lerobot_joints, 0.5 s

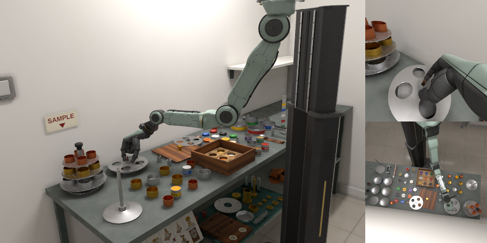R joints 29 21 70 9 -50 20, 698 -272 54, 26 26 -93, 70 -71 0, 19, tips 20 30 149, 20 83 150, 8 52 90, -14 49 79. Torso joints 760. Camera 683 1171 657, -17 -94 -28, -98 19 -4
{"j1.pos": 29.4, "j2.pos": 21.3, "j3.pos": 70.0, "j4.pos": 9.1, "j5.pos": -50.0, "j6.pos": 20.1, "grip.pos": 16, "thumb_x.pos": 19.6, "thumb_y.pos": 29.7, "thumb_z.pos": 148.6, "index_x.pos": 20.3, "index_y.pos": 82.7, "index_z.pos": 150.0, "middle_x.pos": 8.2, "middle_y.pos": 52.4, "middle_z.pos": 89.7, "ring_x.pos": -13.7, "ring_y.pos": 48.7, "ring_z.pos": 79.3, "t1.pos": 759.7}

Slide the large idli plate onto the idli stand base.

{"j1.pos": 29.3, "j2.pos": 21.6, "j3.pos": 68.7, "j4.pos": 9.6, "j5.pos": -49.1, "j6.pos": 19.3, "grip.pos": 7, "thumb_x.pos": 19.8, "thumb_y.pos": 37.0, "thumb_z.pos": 148.7, "index_x.pos": 20.9, "index_y.pos": 76.2, "index_z.pos": 149.7, "middle_x.pos": 8.2, "middle_y.pos": 52.5, "middle_z.pos": 89.9, "ring_x.pos": -13.7, "ring_y.pos": 48.8, "ring_z.pos": 79.0, "t1.pos": 759.6}
